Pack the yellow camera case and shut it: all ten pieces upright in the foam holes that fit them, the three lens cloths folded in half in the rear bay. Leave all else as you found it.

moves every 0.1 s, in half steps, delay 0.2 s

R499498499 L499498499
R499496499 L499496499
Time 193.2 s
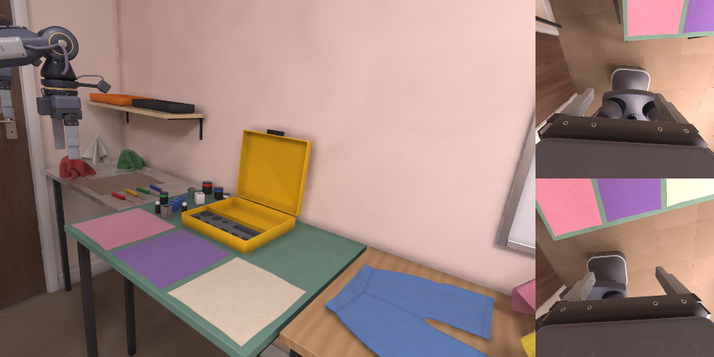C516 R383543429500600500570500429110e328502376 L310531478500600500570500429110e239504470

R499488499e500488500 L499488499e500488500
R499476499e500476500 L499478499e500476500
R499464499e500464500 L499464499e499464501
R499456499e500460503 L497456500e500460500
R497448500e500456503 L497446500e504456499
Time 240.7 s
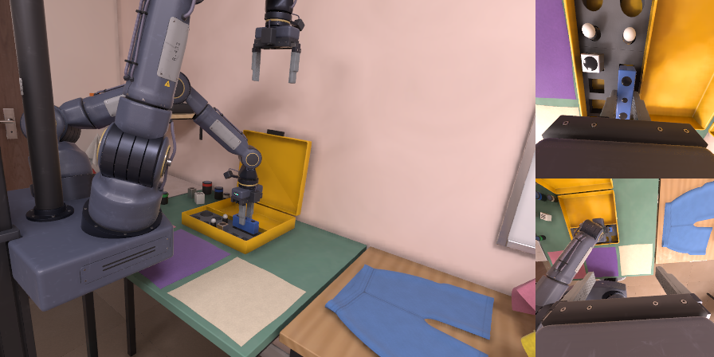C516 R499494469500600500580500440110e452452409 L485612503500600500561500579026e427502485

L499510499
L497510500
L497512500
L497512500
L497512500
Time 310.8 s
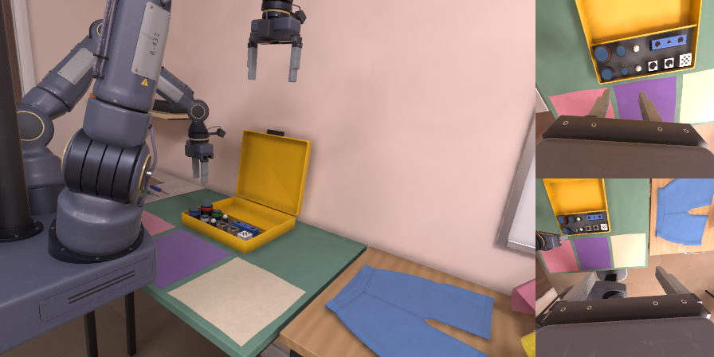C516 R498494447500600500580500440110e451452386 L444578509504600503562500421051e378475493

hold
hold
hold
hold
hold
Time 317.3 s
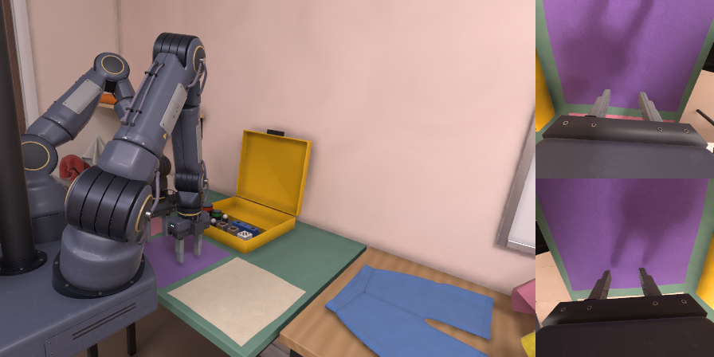C516 R448619453500600500561500579050e447486430 L417619478500600499439499421051e377496497

R500502500 L500502497
R499506499 L501506499
R499510499 L500512500
R500514497 L499514499
R501516499 L500516497503500500500
R500516500499500499500 L500514497
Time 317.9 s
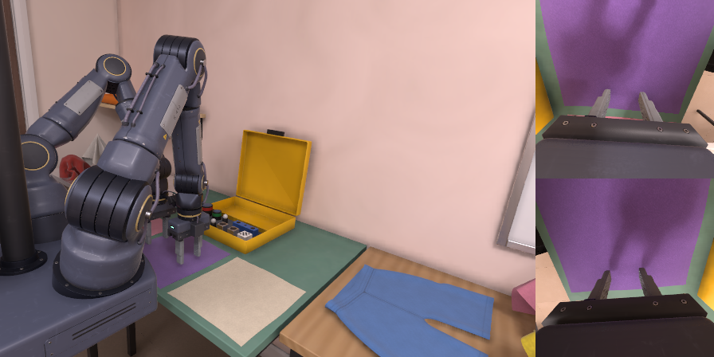C516 R448622453500600500561500579050e448488431 L417622478500600499439499421051e379497497

R500516500 L500514497
R500512500 L499512499
R500508500 L501508499
L501508499500500500497
hold
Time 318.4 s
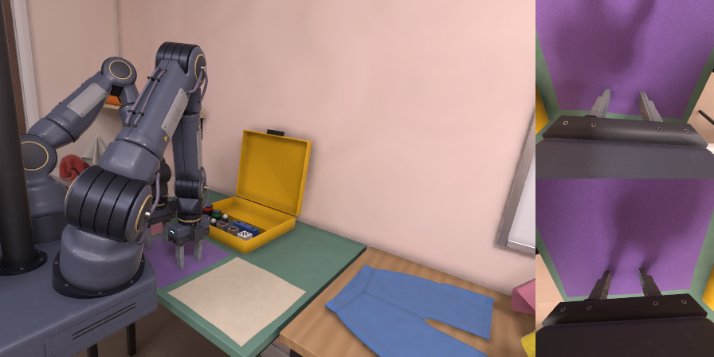C516 R449624453501600500561500579050e447490435 L417625478500600500439500421051e383498497

hold
L501508499501500499509
hold
hold
hold
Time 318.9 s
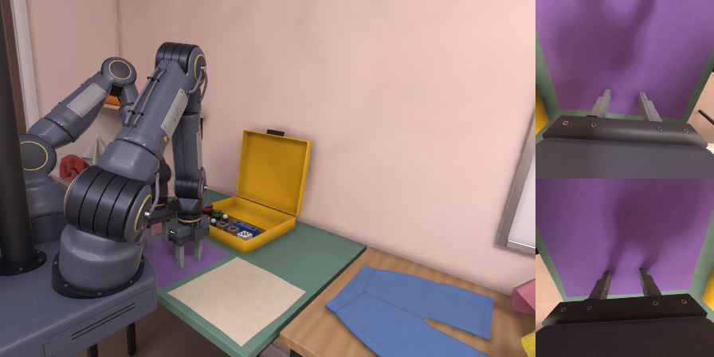C516 R449624453500600500561500579050e447490435 L417625478500600500439500421049e383499497

hold
hold
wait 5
R500506500500500500495 L500508500500500500495
hold
hold
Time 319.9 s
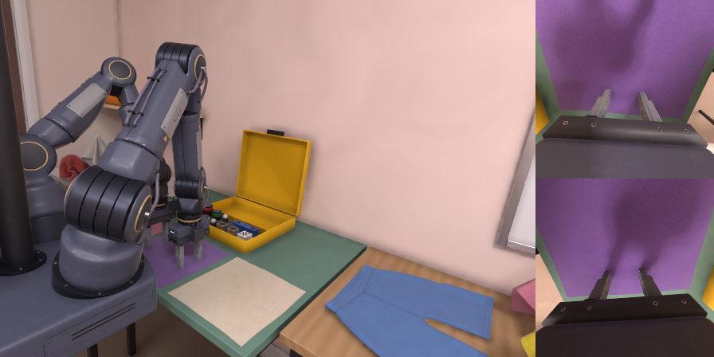C516 R449624453500600500561500579050e447490434 L417625478500600500439500421050e382499497

hold
L500508500501500499495
R499506499500500500495
L500508500500500500495
R500506497500500500495
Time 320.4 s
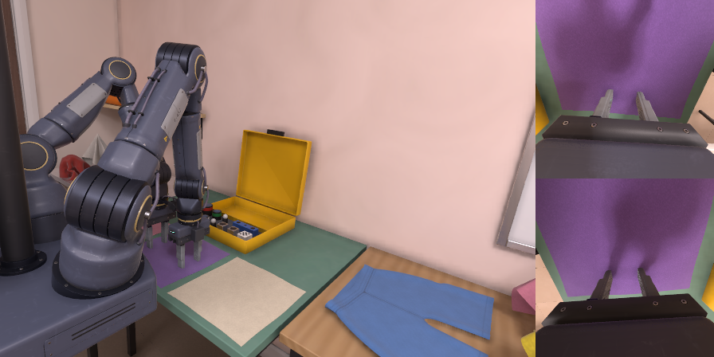C516 R449624454500600500561500579042e447490434 L417625478500600500439500421041e383498497

L500508500501500499495
R500506497500500500495
L500508500500500500495
R500506497500500500495
L501508501501500499495
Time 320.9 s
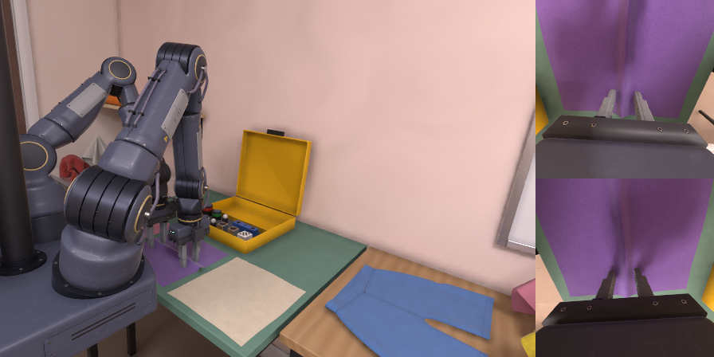C516 R449624454500600500561500579033e448490434 L417625477500600500439500421029e382499497

R500506497500500500495
L500508500500500500495
R500506497500500500495
L501508501501500499495
R500506497499500499495
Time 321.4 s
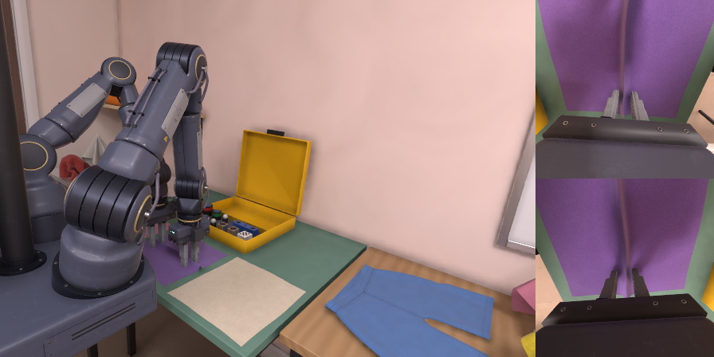C516 R449624454500600500561500579021e448490434 L417625477500600500439500421021e382499497

L500508500500500500495
R500506497500500500495
L500508503501500501496
R500506497500500500496
L499508499501500499497
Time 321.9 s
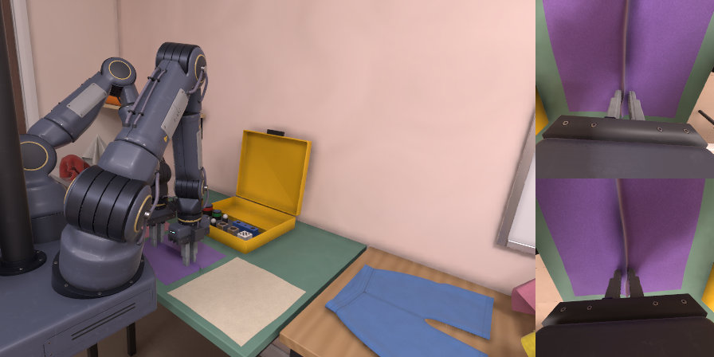C516 R449624454500600500561500579013e448490434 L417625478500600500439500421009e383499497

R500506497500500500497
L499508499500500500497
R499506496500500500497
hold
hold
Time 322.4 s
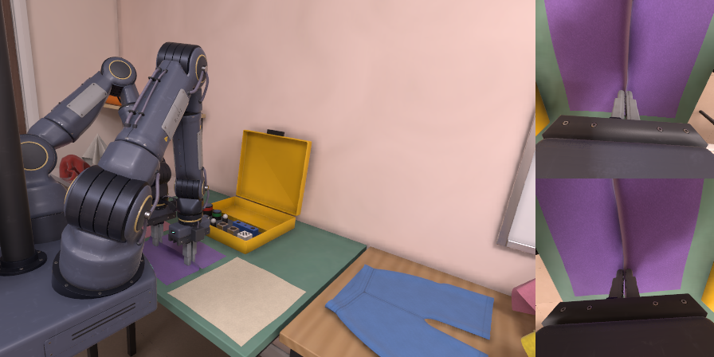C516 R449624454500600500561500579002e448490434 L417625478500600500439500421002e383498497

hold
L499508499500500500505
R499506496497500500505
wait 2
R499506496500500500500
hold
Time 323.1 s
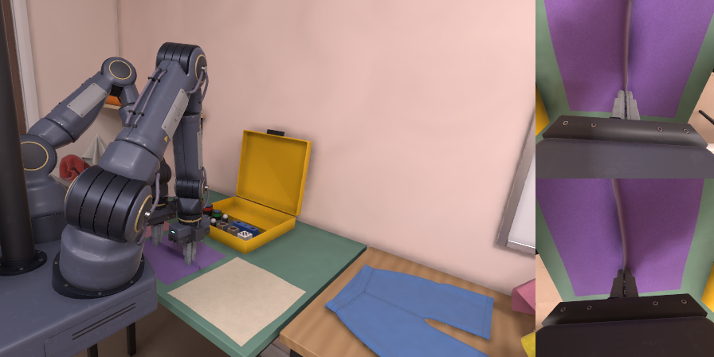C516 R449624454500600500561500579002e448490434 L417625478500600500439500421002e383499497

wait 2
R499502496 L499502499
R499496496 L497496500
R499482496 L497482500
R499466496 L499466499
R500454497 L499454499
R500446497 L499446499
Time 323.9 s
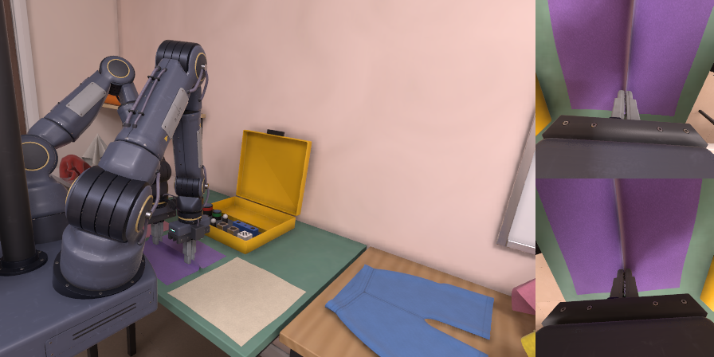C516 R449621453500600500561500579002e447487431 L417621478500600500439500421002e380496496

R500442497 L499442499
R501438499e495464445 L500438500
R503438503e495468448 L501438504
R506440506e498474451 L506440508
R510442510e501478453 L510442513503498500500
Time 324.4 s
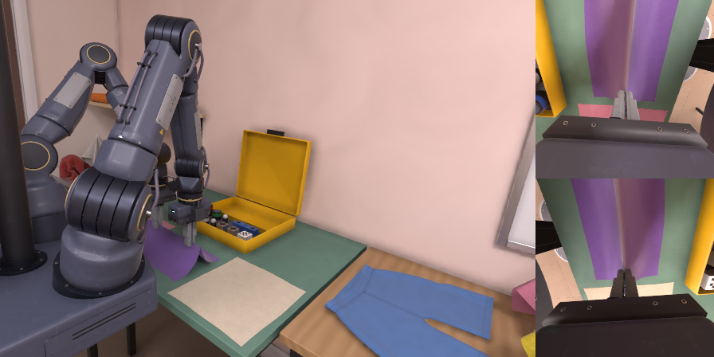C516 R449606454500600500561500579002e447478417 L417606478500600500439500421002e368489493

R516444515503500497500 L513444518504498499500
R520446522504500496500 L517446522506500497500
R523450528506500494500 L520450528507500496500
R527452529507500493500 L524452532508500494500
R529454534508500494500 L527454535508500494500
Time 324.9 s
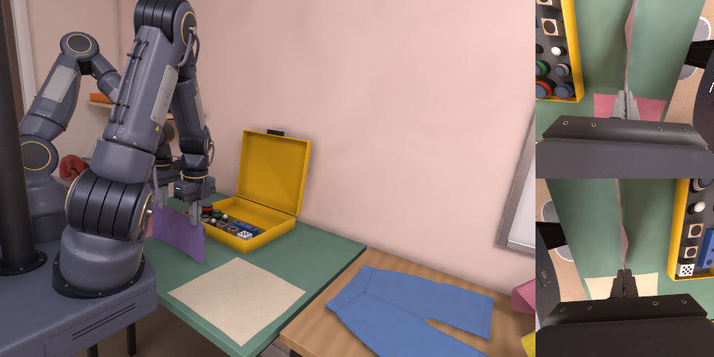C516 R453592459502600502561497579002e447474407 L421592483502600503439504421002e360484489

R529456534508500494500 L526456534507498496500
R529460531506498494500 L524458532507498496500
R523466525506498494500 L523464528507500496500
R519472521504500496500 L517472522506500497500
R514480514 L513480515503500497500
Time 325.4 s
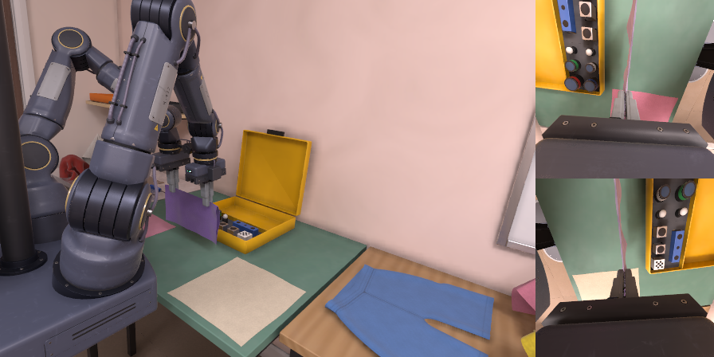C516 R460581467506599509560489579002e448472403 L428581492507599509440512421002e357482486

R509488508503500497500 L507488510503500497500
R503494503 L501494504
hold
hold
hold
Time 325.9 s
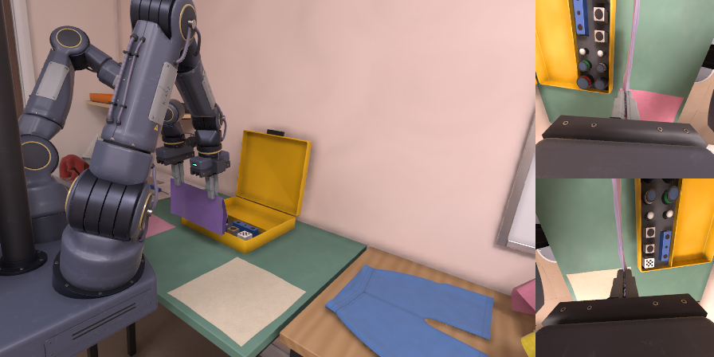C516 R462578470508599511560486579002e448472402 L430578494509599511440514421002e357482486

hold
hold
hold
hold
hold
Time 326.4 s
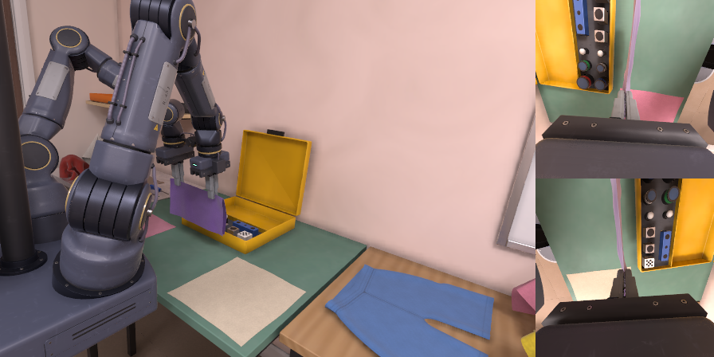C516 R462578470508599511560486579002e448472402 L430578494509599511440514421002e357482486

hold
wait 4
R503500500 L500500503
R506498506 L503498506
R511498511501500499500 L509498511503500500500e506508511
R514496517 L513496518504500499500
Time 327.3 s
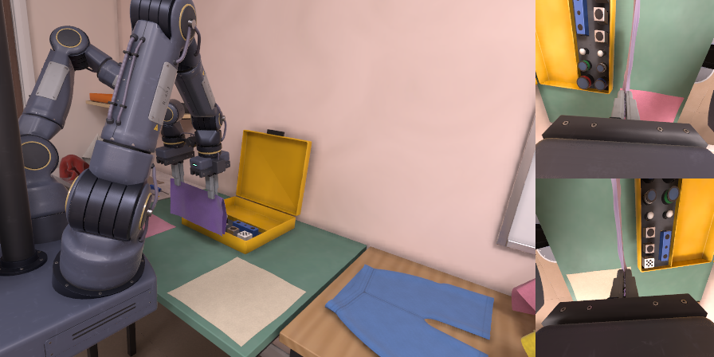C516 R462578470508599511560486579002e448472402 L430578495509599511440514421002e357482486

R521494524503500497500 L519496527
R527494532504500496500 L526494534503500497500
R533492541504500496500 L532492542506500497500
R537492545507500496500 L536490546507500496500
R542490552507502496500 L540490553507500496500
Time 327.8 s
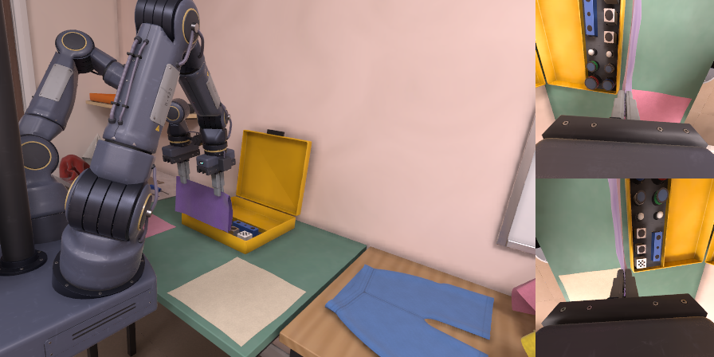C516 R467577477510599513559484579002e450474407 L435577501510599513440517421002e360484490

R544490555508502494500e505516538 L543492556507500496500
R546492556507500493500e505520541 L544494558508500494500
R547494557507500493500e509522542 L544494558508500494500
R546496556508500494500e513524541 L544496558508500494500
R547498557508500494500 L545496560508500494500
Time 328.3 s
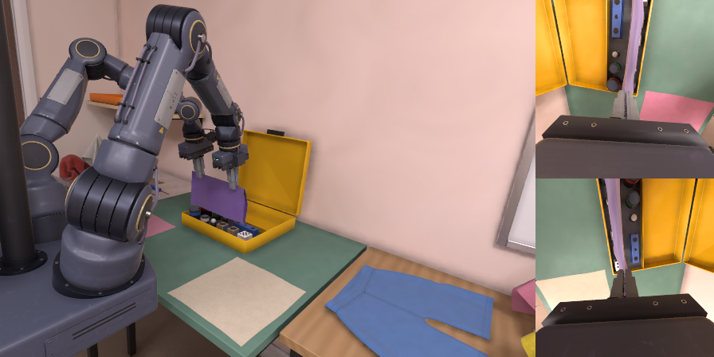C516 R478575491514597518559477577002e452478416 L446575515514597519441523423002e367489494

R546500556508500494500 L543500559508500494500
R546500559507500493500 L543500559510500493500
R546502556507500493500 L544502558510500493500
R546504556508500494500 L544502558508500494500
R546506556510500493500 L544506558508500494500
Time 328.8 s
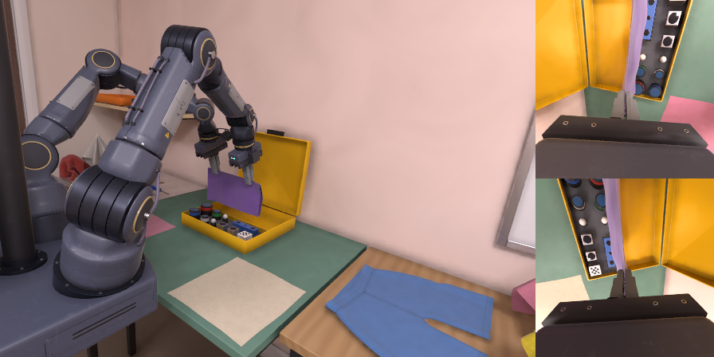C516 R489575506518595524558469576002e455485426 L457575530519595525442531424002e374495498

R546508556508500494500 L544508558508500494500
R546512556506500494500 L543512559508500494500
R544516555506500494500 L543516556507500496500
R540518550 L539520552506500497500
R539520546506500497500 L534520548506500497500
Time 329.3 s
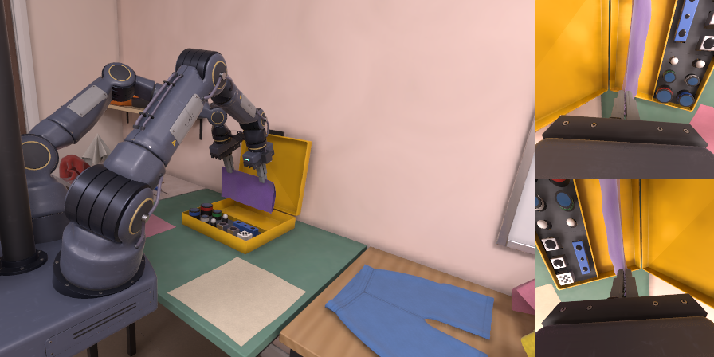C516 R500578521522593530556463574002e460496436 L468578545523593530444538427002e384505502

R533520541 L532518542
R529516534503500497500 L526516534504500499500
R522512527503502497500 L520512528503500497500
R516510521 L514510522503500497500
R511508514 L510506515
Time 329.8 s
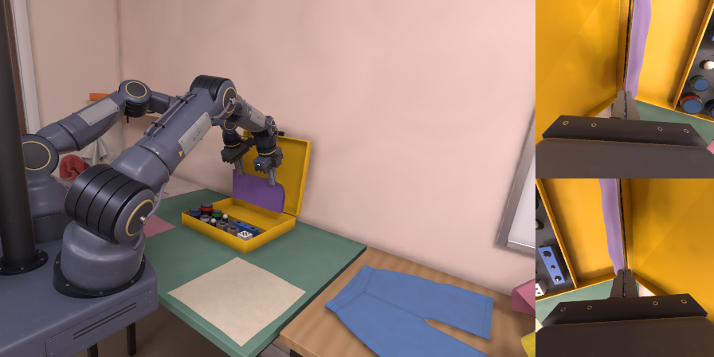C516 R509582532524591532555460573002e464508444 L477582556524591533444541428002e393516503

R507504507501500499500 L506504508
R504500501
hold
R500498497
hold
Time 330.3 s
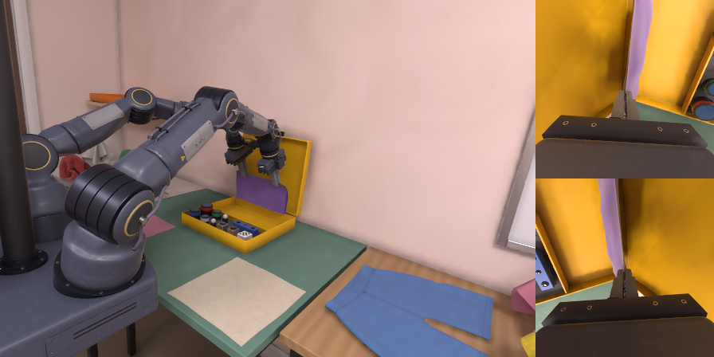C516 R511584535525591533555458572002e465512445 L479584559525591533445542428002e395519504

hold
hold
hold
hold
hold
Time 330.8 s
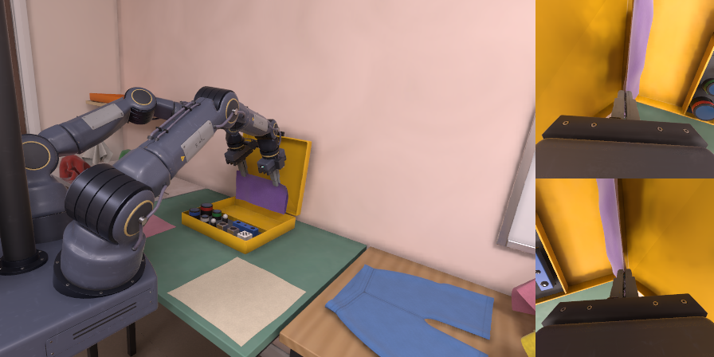C516 R511584535525591534555458572002e465512445 L479584559525591533445542428002e395519504

hold
hold
R500500497 L499502499
R501504499 L500504500
R501510501 L500510503503498500500
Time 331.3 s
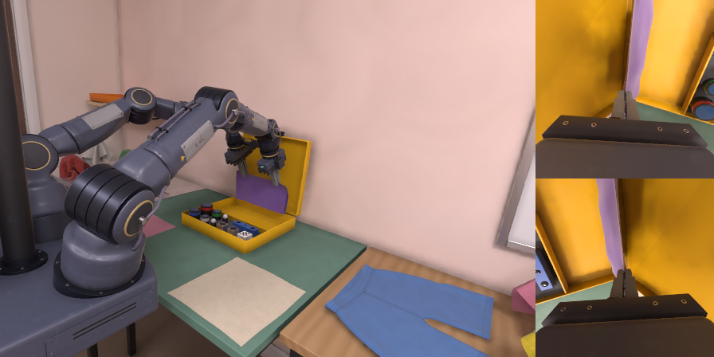C516 R511584535525591534555458572002e465512445 L479584559525591533445542428002e395519504

R503516503 L501514504
R503522503 L501520504
R504526504501500499500 L503524506
R504526504 L503528506
R504530501 L503530503
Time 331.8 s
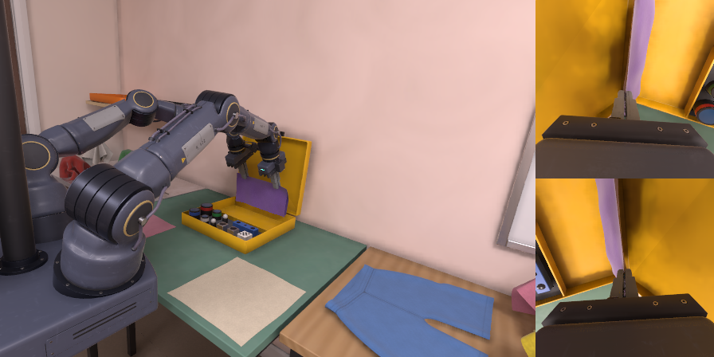C516 R512588536525591533555458572002e466515447 L480588560525590535445543428002e397522504

R501530499 L500530500e504526507
R497530494 L496528496
R490526487 L490526490
R487520482 L486520483
R483514478 L481514479
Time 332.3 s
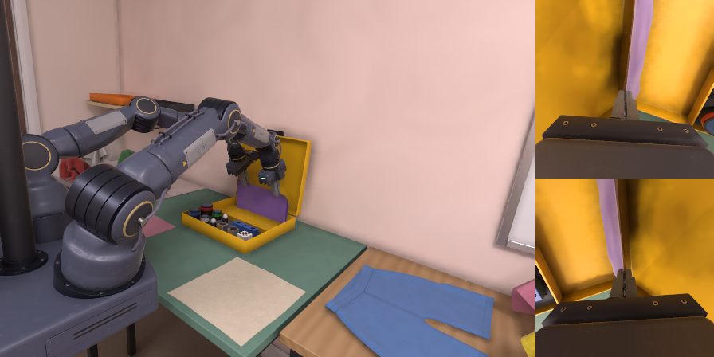C516 R512596537525591534555458572002e466518448 L480596561525590534445543428002e397525505

R483512475 L480514475
R483512475 L481514476
R483514475 L481514476
R484516476 L483514478
R484516476 L483514478
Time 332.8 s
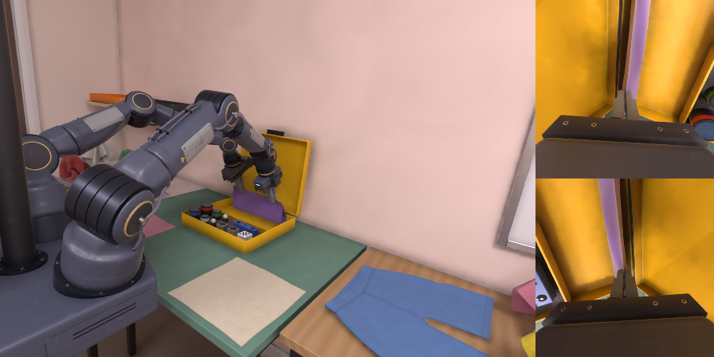C516 R508600531525591534555457572002e464512446 L476600555525590535445543428002e393520506

R484516476 L483518478
R483516478e487492502 L481516479
R483518478 L481518479
R484520479 L481518479
R486520478 L484520479
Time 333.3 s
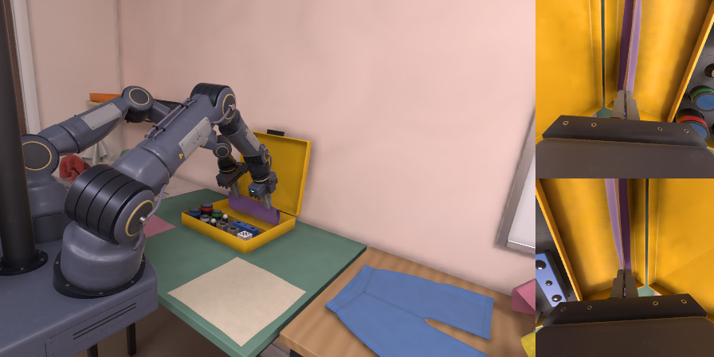C516 R504605526525591534555457572002e462509445 L472605550525590535445543428002e391517505

R486520478 L484520479
R486520478 L484520479
R486520480 L484520482
R486520480 L484520482
R486522480 L486522480
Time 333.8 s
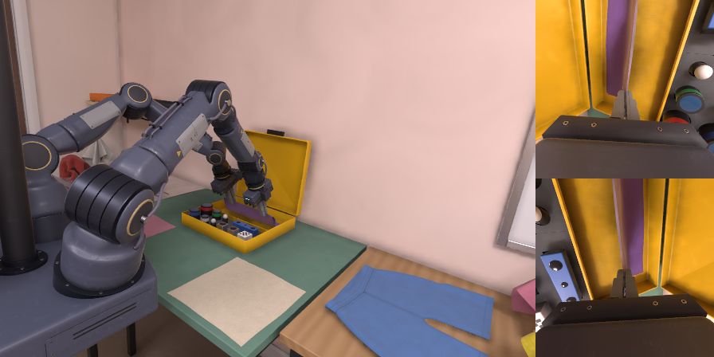C516 R500610521525590534555457572002e460507445 L468610545525590535445543428002e390515505

R487522479 L486520480
R487520482 L486520483
R489516486 L487518485
R491514486 L490514487
R496508490 L493508490
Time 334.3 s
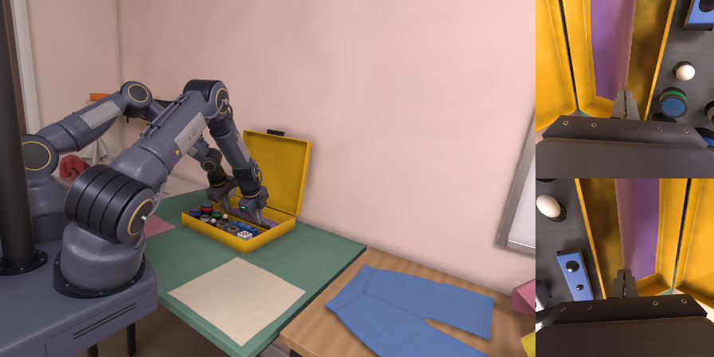C516 R497616516525591534555458572002e458508446 L465616541525590535445543428002e391514504

R496506493 L494504494e497506506
hold
hold
hold
R500498497500500500511 L499498499500500500511
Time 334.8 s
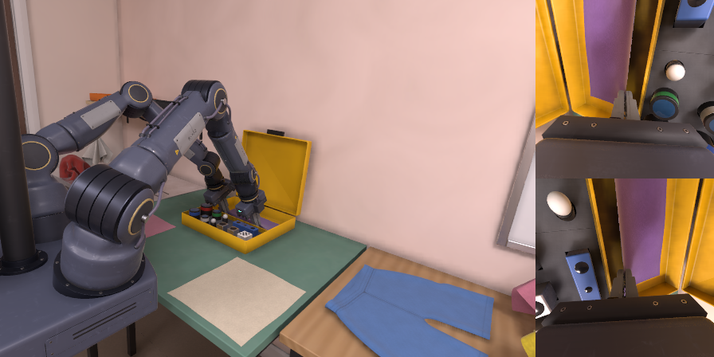C516 R496618515525591534555458572002e458508446 L464618539525590535445543428002e391514504

hold
hold
hold
hold
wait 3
L500500497
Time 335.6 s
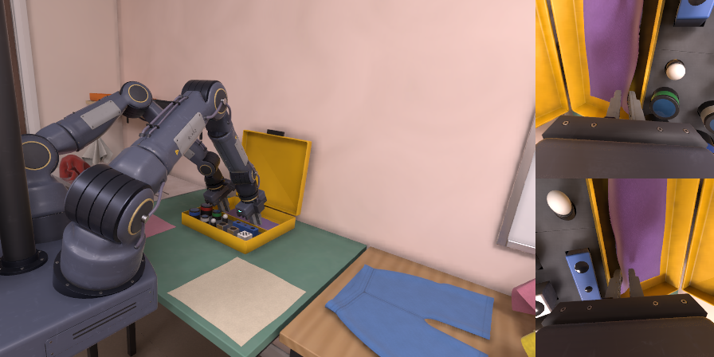C516 R496618515525591534555458572013e458508446 L464618539525590535445543428013e391514504

hold
L500498497
hold
L500498497
L500498497
R500492497 L499492496
R499482496 L497482497
R494466494 L496468493
R493456493 L494456492
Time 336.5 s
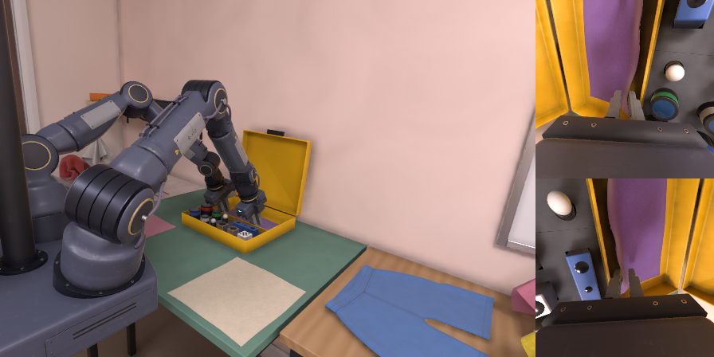C516 R496617515525591534555458572013e458507445 L464617539525590534445543428013e390513504

R491450489499500501500 L493450487496502501500
R491448486496500501500 L490448487494500503500
R490450487494500503500 L489452489496500504500
R490454487496500504500 L490454487496500504500
R493466490497500503500 L494466489
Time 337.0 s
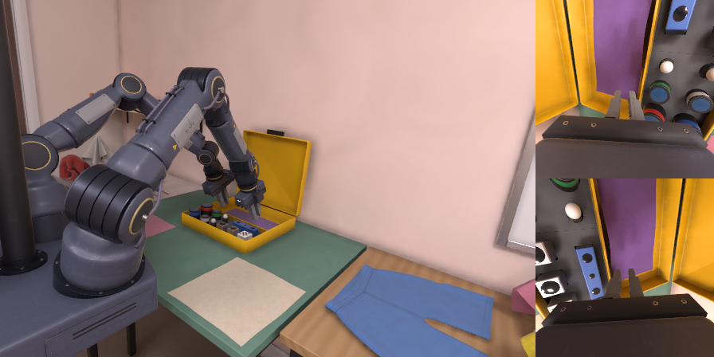C516 R494606513525591532555459573013e456498440 L462606537524592532445540427013e385507502

R496476493497500503500 L496476493
R496488496 L497488497499500501500
hold
L499498499
hold
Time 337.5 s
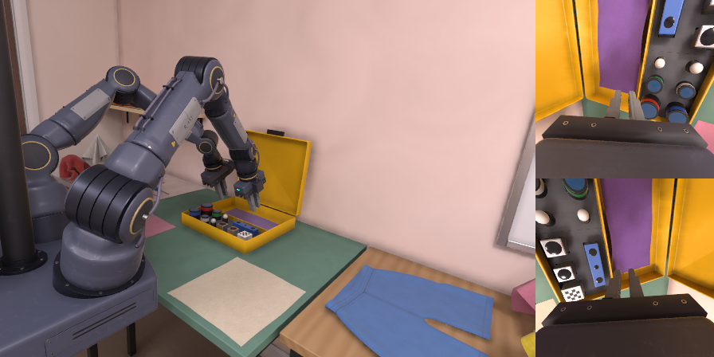C516 R493600511522593530556462574013e457495437 L461600535522593530444538426013e383504502

R499498499500500500537 L497498497500500500537
R496498499 L494498497
R489498497 L489498497
R477496495499500501500 L479496496499500501500
R467494493 L466494495497500503500
R455492492496500501500 L453492491496500501500
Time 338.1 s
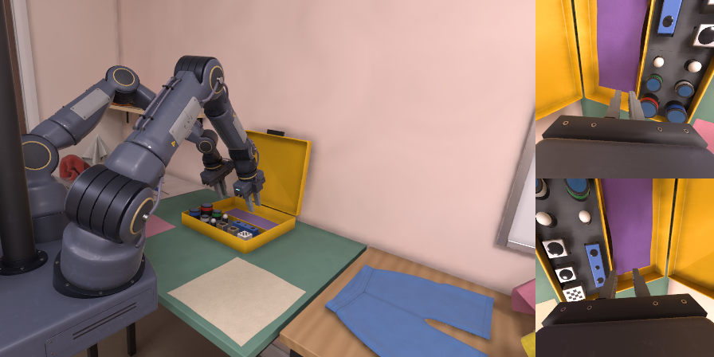C516 R491600511522593530556463574041e455495437 L460600535522593530444537426019e381503502

R442492491494500503500 L440492489494500503500
R429490489493500504500 L429490489494500506500
R421490487493500507500 L422490488493500507500
R411490485493500507500e452486498 L412490487492500506500
R405488485492500506500 L405488485492500506500
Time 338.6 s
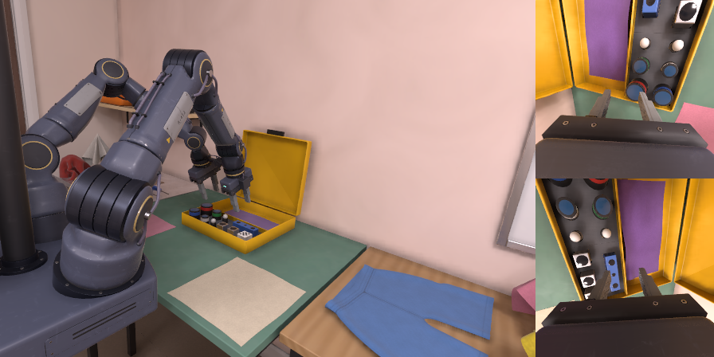C516 R477598509520595526557467575050e447491436 L445598533519595526443532425050e370497501

R402488486490500507500 L402488486492502506500
R402488486490500507500 L402488486490502507500
R404490484492500509500 L405490485492500509500
R402492483492500506500 L404492484492500509500
R402496483492500506500 L402496483490500507500
